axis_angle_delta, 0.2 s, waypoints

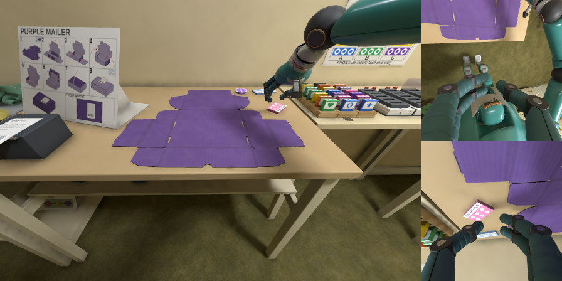R 703 -226 837, 58 0 -82, 1 100 1, 26, tips 0 -22 145, 12 21 147, -12 21 147. L 427 56 1202, -17 -31 -93, -2 -95 32, 13, tips 0 16 145, 12 -14 147, -12 -14 147. Base. Head 0 38. Camera 195 0 1042, 79 0 -62, 0 -100 0

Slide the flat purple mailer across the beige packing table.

right position: -0.1 -0.1 -0.2; rotation: 0.02 0.99 0.11 0.1; gripper: 2.6; thumb: 0.0 0.0 0.0; index: 0.0 0.0 0.0; middle: 0.0 0.0 0.0
left position: 0.6 -3.1 -1.1; rotation: -0.92 0.36 0.12 12.4; thumb: 0.0 0.0 0.0; index: 0.0 0.0 -0.1; middle: 0.0 0.0 -0.1
